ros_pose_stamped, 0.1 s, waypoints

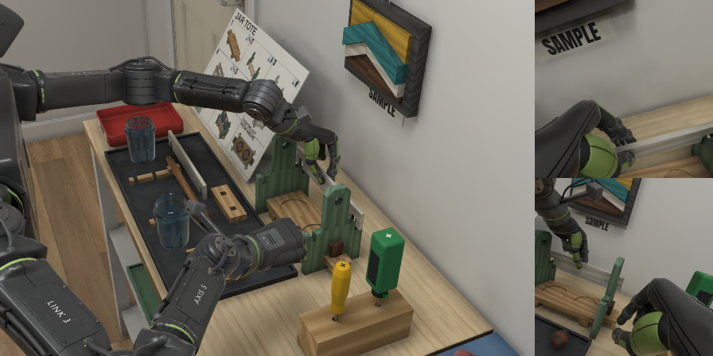R 504 -161 131, 34 44 -83, 90 9 42, 0, tips 15 37 124, 16 57 125, 6 43 74, -10 40 66, -21 39 60. L 671 32 126, 11 -32 -94, -96 -27 -2, 3, tips 13 -36 124, 25 -53 126, 6 -55 125, -10 -43 56, -22 -42 51. Base. Camera 167 -993 916, 28 77 -57, 94 -33 2
right_pose: {position: {x: 0.5043, y: -0.1607, z: 0.1313}, orientation: {x: -0.606, y: -0.740, z: -0.293, w: 0.010}}
right_gripper: {position: 0.0000}
right_thumb: {thumb_x: 0.0149, thumb_y: 0.0371, thumb_z: 0.1243}
right_index: {index_x: 0.0161, index_y: 0.0570, index_z: 0.1252}
right_middle: {middle_x: 0.0064, middle_y: 0.0432, middle_z: 0.0742}
right_ring: {ring_x: -0.0098, ring_y: 0.0401, ring_z: 0.0661}
right_little: {little_x: -0.0215, little_y: 0.0391, little_z: 0.0599}
left_pose: {position: {x: 0.6709, y: 0.0317, z: 0.1261}, orientation: {x: 0.785, y: -0.595, z: 0.144, w: 0.095}}
left_gripper: {position: 0.0027}
left_thumb: {thumb_x: 0.0135, thumb_y: -0.0365, thumb_z: 0.1244}
left_index: {index_x: 0.0247, index_y: -0.0528, index_z: 0.1259}
left_middle: {middle_x: 0.0060, middle_y: -0.0555, middle_z: 0.1253}
left_ring: {ring_x: -0.0103, ring_y: -0.0425, ring_z: 0.0559}
left_little: {little_x: -0.0218, little_y: -0.0418, little_z: 0.0507}
base: {forward: 0.0000, left: 0.0000, turn_left: 0.000}

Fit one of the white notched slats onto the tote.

right_pose: {position: {x: 0.5042, y: -0.1600, z: 0.1316}, orientation: {x: -0.606, y: -0.740, z: -0.293, w: 0.009}}
right_thumb: {thumb_x: 0.0145, thumb_y: 0.0363, thumb_z: 0.1247}
right_index: {index_x: 0.0160, index_y: 0.0572, index_z: 0.1252}
right_middle: {middle_x: 0.0056, middle_y: 0.0431, middle_z: 0.0742}
right_ring: {ring_x: -0.0099, ring_y: 0.0405, ring_z: 0.0666}
right_little: {little_x: -0.0204, little_y: 0.0392, little_z: 0.0598}
left_pose: {position: {x: 0.6716, y: 0.0314, z: 0.1192}, orientation: {x: 0.785, y: -0.595, z: 0.143, w: 0.095}}
left_gripper: {position: 0.0000}
left_thumb: {thumb_x: 0.0157, thumb_y: -0.0554, thumb_z: 0.1174}
left_index: {index_x: 0.0221, index_y: -0.0440, index_z: 0.1226}
left_middle: {middle_x: 0.0052, middle_y: -0.0454, middle_z: 0.1201}
left_ring: {ring_x: -0.0101, ring_y: -0.0424, ring_z: 0.0559}
left_little: {little_x: -0.0211, little_y: -0.0409, little_z: 0.0523}
base: {forward: -0.0001, left: 0.0002, turn_left: 0.000}
